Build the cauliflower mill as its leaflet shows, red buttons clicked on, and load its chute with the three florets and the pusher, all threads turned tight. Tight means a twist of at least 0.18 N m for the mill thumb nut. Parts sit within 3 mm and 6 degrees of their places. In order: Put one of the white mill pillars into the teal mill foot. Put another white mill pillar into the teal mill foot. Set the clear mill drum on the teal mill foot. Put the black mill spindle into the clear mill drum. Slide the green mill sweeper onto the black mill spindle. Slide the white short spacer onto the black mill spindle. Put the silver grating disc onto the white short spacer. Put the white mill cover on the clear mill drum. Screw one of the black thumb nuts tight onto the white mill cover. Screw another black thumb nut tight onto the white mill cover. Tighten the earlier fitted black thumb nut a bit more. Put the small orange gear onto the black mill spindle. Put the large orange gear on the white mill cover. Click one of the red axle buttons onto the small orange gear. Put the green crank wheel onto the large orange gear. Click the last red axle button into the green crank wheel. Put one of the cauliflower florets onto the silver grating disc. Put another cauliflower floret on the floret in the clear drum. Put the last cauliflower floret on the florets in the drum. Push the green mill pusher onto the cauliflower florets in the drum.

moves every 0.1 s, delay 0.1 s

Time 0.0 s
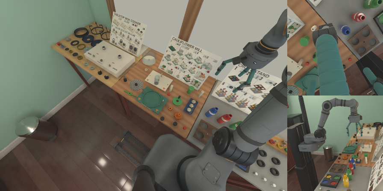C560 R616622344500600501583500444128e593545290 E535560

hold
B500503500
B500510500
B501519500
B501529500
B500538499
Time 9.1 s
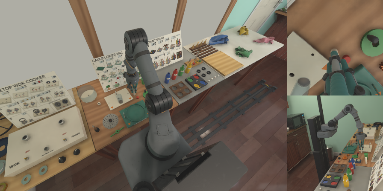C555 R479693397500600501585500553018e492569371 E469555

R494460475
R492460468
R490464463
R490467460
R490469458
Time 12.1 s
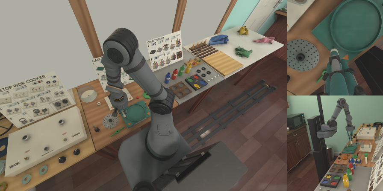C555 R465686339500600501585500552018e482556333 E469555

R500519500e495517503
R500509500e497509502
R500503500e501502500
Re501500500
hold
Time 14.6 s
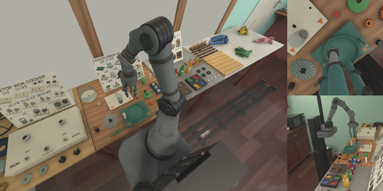C555 R481663372498600500585502553044e511548342 E469555

R524500551
R525502551
R524503550
R524504550
R524506550
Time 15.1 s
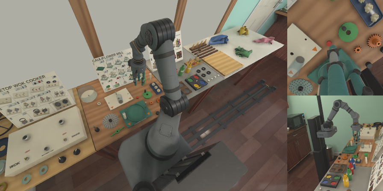C555 R492663396499600500585501553044e515553354 E469555

R524507550
R524508550501500499500
R523510550
R523512550501500500500
R523515549
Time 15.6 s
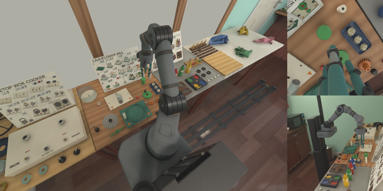C555 R505668423499600499585501553044e519565371 E469555

R522518548
R519522542
R515526535
R508527522
R502524510
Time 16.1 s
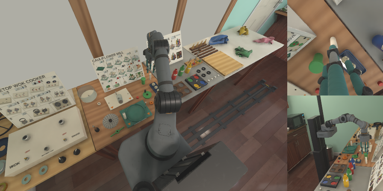C555 R516681445499600499585502553044e522593389 E469555

R499514504
hold
hold
hold
R500513500
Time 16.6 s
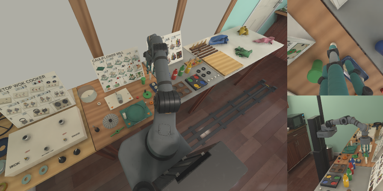C555 R516684446499600500585501553044e522595390 E469555

R500526500
R500530500
R500524501
R500514501
hold
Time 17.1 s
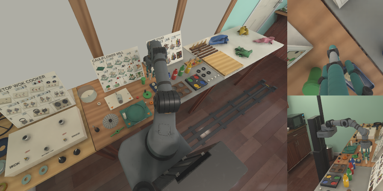C555 R516696446499600500585501553044e522602391 E469555

R499500500500500500500
R499499500500500500464
hold
hold
hold
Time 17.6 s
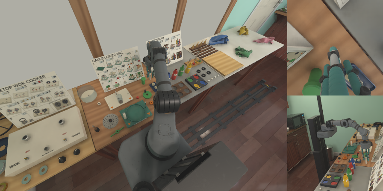C555 R516696446499600500585501553032e521602391 E469555

hold
hold
hold
hold
hold
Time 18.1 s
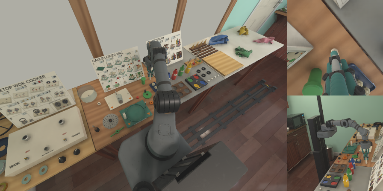C555 R516696446499600500585501553018e521602391 E469555

hold
R500489498
R500476495
R498467484e504463489
R496465472e505453481
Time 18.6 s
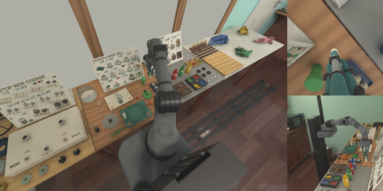C555 R516690445499600501585500553017e522597390 E469555

R495466463e505450474
R494468458
R494472455
R493474454
R493477453
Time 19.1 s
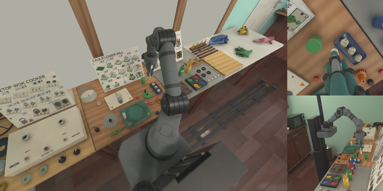C555 R513672424499600502585500553017e524571375 E469555

R493478452
R493479452
R493480452
R493482451
R493484451
